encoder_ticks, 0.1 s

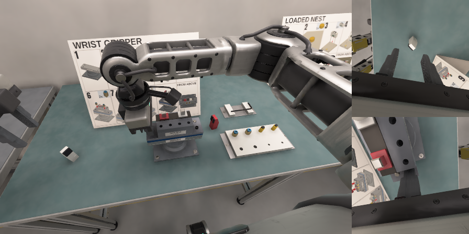R joints 85 12 -88 103 -94 98 7, 360 0 973, -1 -11 -99, -99 12 0, 0. L joints 124 64 -121 118 -77 83 -46, 378 281 1034, 0 0 -100, 100 -9 0, 46. Torso joints 443. Base. Head -13 50. Camera 113 -17 1313, 63 -15 -76, -23 -97 0
3011,2188,1050,3215,977,3168,2127,0,3463,2781,666,3388,1167,2997,1522,46,443,0,0,2048,1897,2614

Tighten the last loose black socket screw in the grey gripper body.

2994,2189,1048,3211,959,3171,2465,0,3462,2778,667,3384,1169,2998,1521,46,443,0,0,2048,1898,2614
